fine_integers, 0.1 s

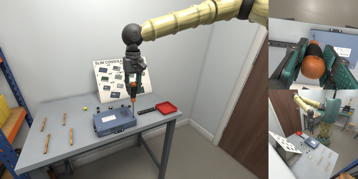R 665 -294 217, 0 -1 -100, 57 82 -1, 31. Base. Camera 329 110 472, 57 -70 -44, -77 -63 1
66522,-29398,21706,9363,29967,-154,3083,0,0,0

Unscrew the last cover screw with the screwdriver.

66617,-29271,21270,2244,31296,-134,2161,1,0,-1
